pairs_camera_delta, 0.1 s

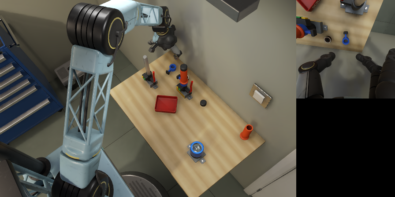R 114 -240 1279, 27 36 89, -65 -61 45, 63, tips 0 -44 175, 30 124 158, 0 42 178, -30 124 157. Camera 2019, -13 -48 -87

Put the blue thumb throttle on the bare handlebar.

position x=+7 y=+21 z=+42 rotation rx=+0.6 ry=-1.5 rz=-3.3 grip=+1 thumb thumb_x=+0 thumb_y=-1 thumb_z=+0 index index_x=+0 index_y=+2 index_z=-1 middle middle_x=+0 middle_y=+0 middle_z=+0 ring ring_x=+0 ring_y=+0 ring_z=+0
